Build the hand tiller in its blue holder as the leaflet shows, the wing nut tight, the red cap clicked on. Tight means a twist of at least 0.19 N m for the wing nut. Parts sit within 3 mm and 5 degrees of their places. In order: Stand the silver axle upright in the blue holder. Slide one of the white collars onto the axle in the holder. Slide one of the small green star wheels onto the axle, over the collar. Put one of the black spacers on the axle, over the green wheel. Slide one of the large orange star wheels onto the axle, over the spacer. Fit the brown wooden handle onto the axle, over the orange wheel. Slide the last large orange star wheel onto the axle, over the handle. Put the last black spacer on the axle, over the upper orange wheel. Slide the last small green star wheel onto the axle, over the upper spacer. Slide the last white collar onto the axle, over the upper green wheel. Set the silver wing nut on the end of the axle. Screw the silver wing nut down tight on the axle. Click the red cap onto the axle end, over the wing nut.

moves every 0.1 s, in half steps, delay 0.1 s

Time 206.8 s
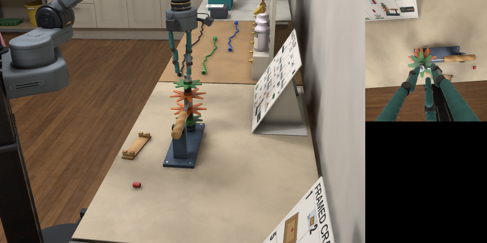C527 R494632607505600497550495414036e436551627

R455506428486482483500
R453516427486482483492
R453532427484482483500
R454548425484480480500
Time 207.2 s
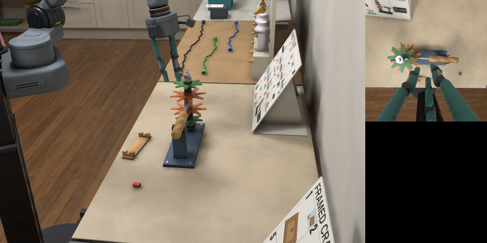C527 R484634592518598489560480422033e422546624

R455558428482478479500e447492472
R457560432482478479500e460492469
R470544450486484483500e474498472
R479528468491490491500e484504480
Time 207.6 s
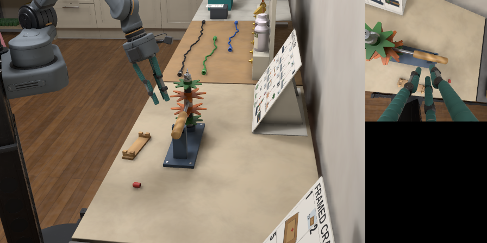C527 R475646577535592482566462436028e410545618

R485520478494494494500e488508484
R488520480496494495500e492508485
R489520478495494493500e498504483
R489520478495494493500e501502482
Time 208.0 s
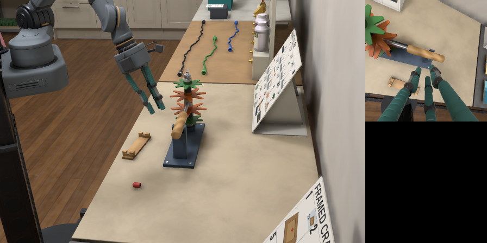C527 R472651572541589480567455441028e407547614

R486520479495494493500e502500480
R487516482497494494500e504502480
R485516481496494495500e503502481
R489516483496494495500e506502480
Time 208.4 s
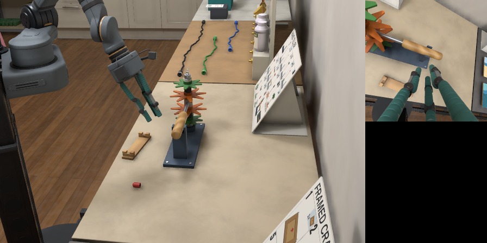C527 R469655567546586479567450445028e407547610

R491516484494494494500e507506479
R492516482494494494500e508506477
R489514478494494494500e504506475
R490514481497494494500e501508473
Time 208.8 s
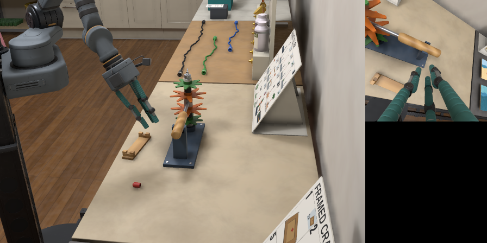C527 R467658563550584477568446450028e408548605

R486520476495492493500e501514464
R476536460491486488500e502530433
R465550443486482483500e491552402
R460560431484480480500e478574377
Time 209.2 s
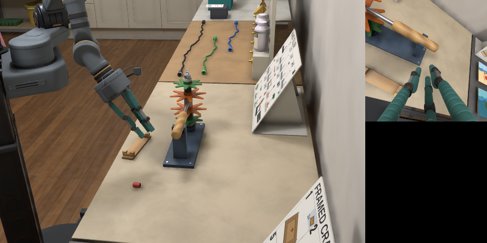C527 R463664556558578477567439458028e409551596

R455562428483478477500e458590368
R456560431483478477500e441602377
R459556437485478478500e433602400
R468544453487482482500e444582431
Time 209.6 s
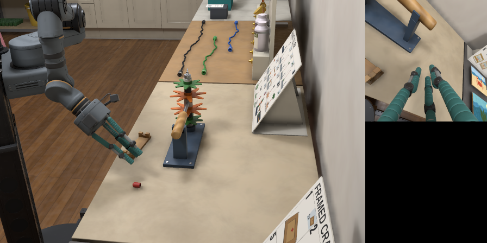C527 R454678541572565478561424477028e401569570

R478530470492488489500e464554453
R489516487496496495500e483528477
R496506495e494510490
hold
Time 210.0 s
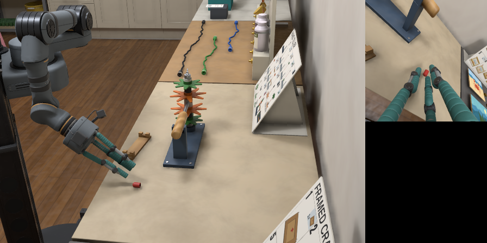C527 R450683535578559480557419485028e392582559

R500498500500500500500
R500500500
hold
hold
hold
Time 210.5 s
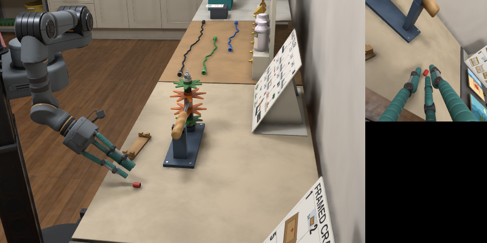C527 R449683535578559480557419486028e392582559

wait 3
R506504494
R511508488500498500500
R519514478500496500500e516516475
R520520475e518518462
R519526478500498500500e515524463
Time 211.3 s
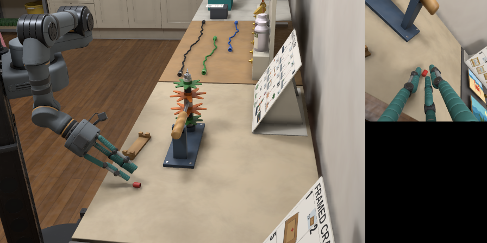C527 R452685532579559481557419486028e394584557

R512526486
R506518494
R500512500
hold
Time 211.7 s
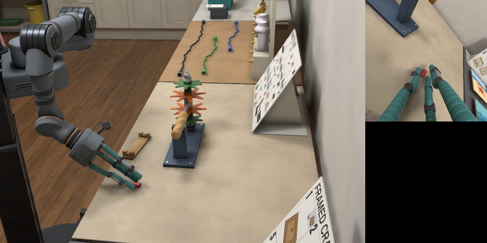C527 R455690529579559482557419487028e397588551

hold
hold
R500502500500500500481
hold
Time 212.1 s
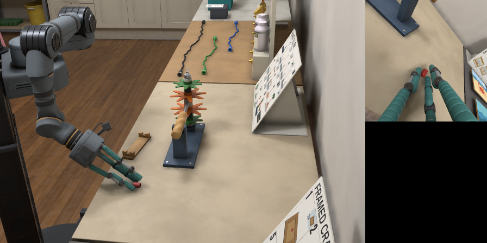C527 R454691529579559482557419487028e397589551

hold
hold
hold
hold
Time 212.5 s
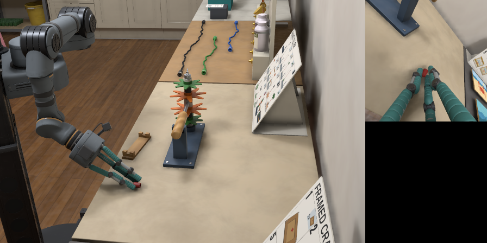C527 R454691529579559482557419487020e397589551

hold
hold
hold
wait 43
R500488500
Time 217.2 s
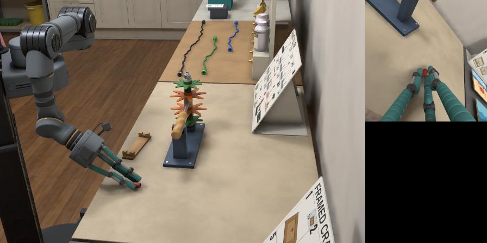C527 R454691529579559482557419487019e397589551

R500476500
R503464506504502502500e508458502
R507456513510508503500e514442499
R513456523515514506500
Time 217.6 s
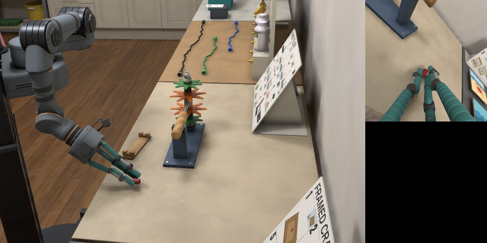C527 R455686530578559482558419486019e397584552

R515462531521518507500
R518466539526520507500
R519466540526522507500
R519466540527522510500
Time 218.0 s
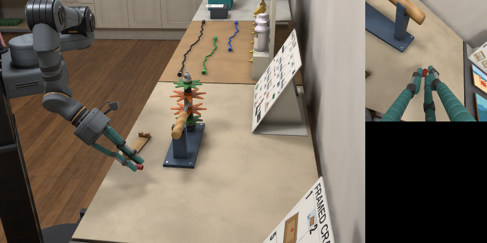C527 R457677536573566481558426467019e403570556

R518466542527522510500
R518468542527522508500
R518468542526522507500
R519466540525522509500
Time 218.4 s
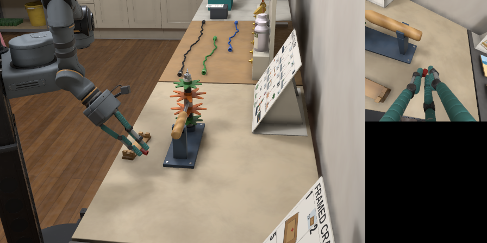C527 R461670545565574483555439443019e412557564

R520466543527522510500e536448551
R520468543527524508500e531452553
R518468542527524508500e525452554
R519466540527522510500
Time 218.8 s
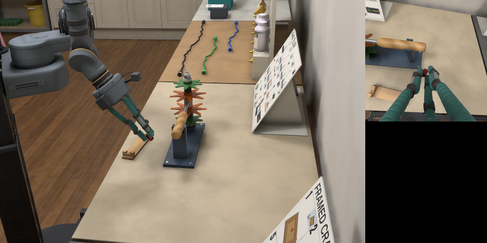C527 R466663554557581487547455424019e420545574

R519466540527522510500e520456543
R519466540527524508500e515462535
R520466543527524508500e514464533
R518466542527524508500e509466530
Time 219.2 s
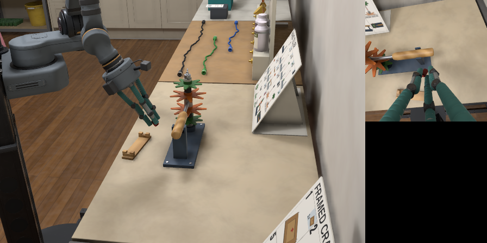C527 R470655563550587494535474410019e424536584

R519466540527524508500e505470521
R518468542527524508500e500474516
R520466543527524508500e494478515
R520464543528524506500e490484515
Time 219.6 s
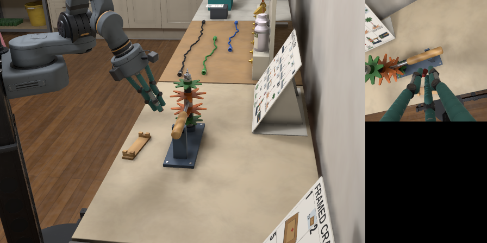C527 R474648572543590502519493402019e425529591

R518466542530524507500e491490518
R520466543529524509500e492496519
R520466543527524510500e496496520
R520466543527524508500e498498517
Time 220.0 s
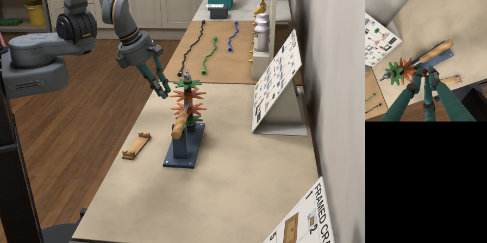C527 R478640581539591513501514401019e423526595

R520466543527524508500
R519470544527524508500
R521476545527524508500
R525486550527524508500
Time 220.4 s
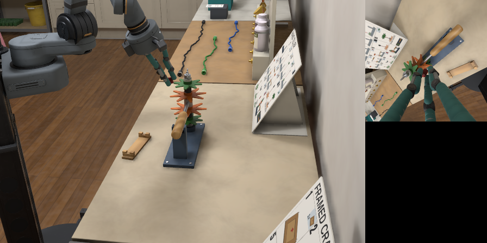C527 R482633590536590524482532407019e422526599

R527492551527522508500
R526496553527522508500
R526496553527524508500
R525496550526524507500
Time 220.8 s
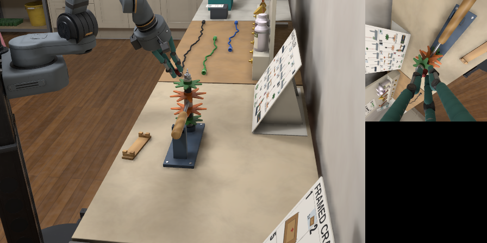C527 R487631601536586536465548420019e426527599

R523496546521520507500
R518496535518516505500
R511498522512510504500
R506498510506506501500
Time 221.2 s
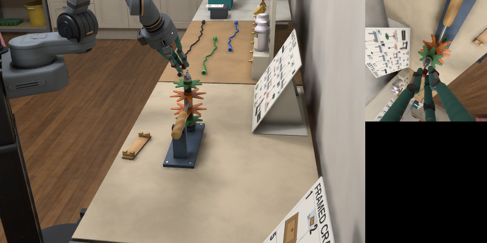C527 R492630611537582544451557435019e430528600

R501500503
hold
hold
hold
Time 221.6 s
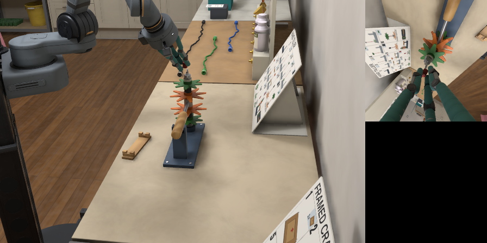C527 R493630613538581545449559438019e430528600

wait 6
R504502493497500501500
R508504486496500503500
R509506482496500503500
R508506486496500503500
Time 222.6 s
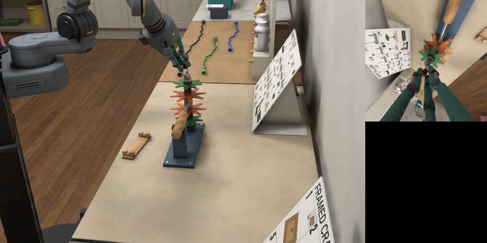C527 R493631611537582544448558437019e431528600

R504506493
R501504498
hold
hold
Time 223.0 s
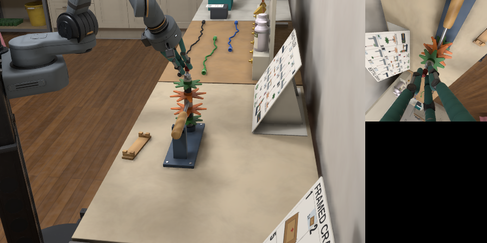C527 R494632609536583543448556436019e432529599

hold
R500504500
R500510500
R500512500
R500512500
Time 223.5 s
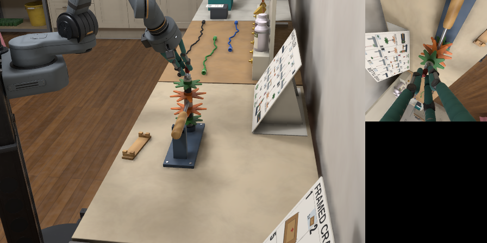C527 R494633609536583543448556436019e433529598

hold
hold
R500500500
hold
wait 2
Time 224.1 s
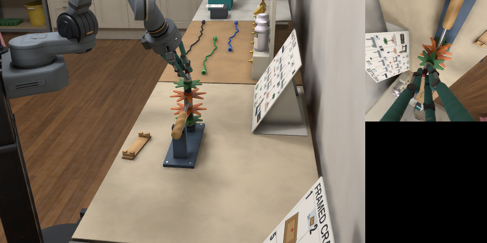C527 R494634609536583543448556436019e434530598

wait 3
R500504500
R500506500
R500510500
R500512500
hold
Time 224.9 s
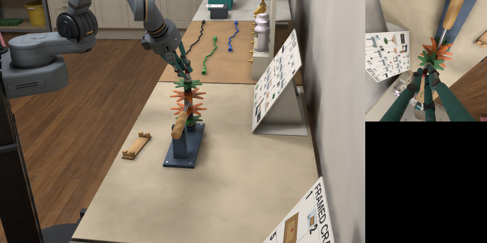C527 R494635609537582543448557436019e434530597

hold
hold
R502502501500500500500
hold
hold
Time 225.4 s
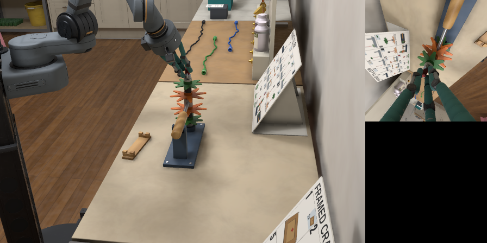C527 R494635609537582544448557437019e434530597

hold
hold
R500500500500500500500
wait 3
R500500500500500500521
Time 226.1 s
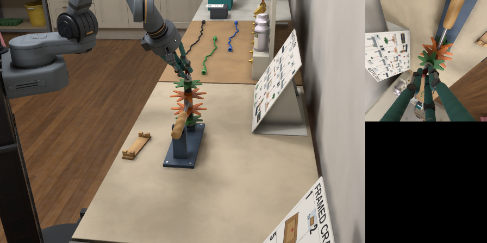C527 R495635609537582544448558437019e434530597

hold
hold
hold
hold
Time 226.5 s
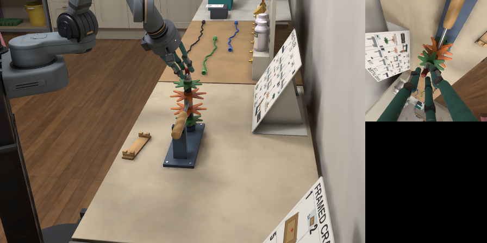C527 R495635609537582544448558437034e434530597

hold
R498500499
R496502495499500502500
R491498488498500504500
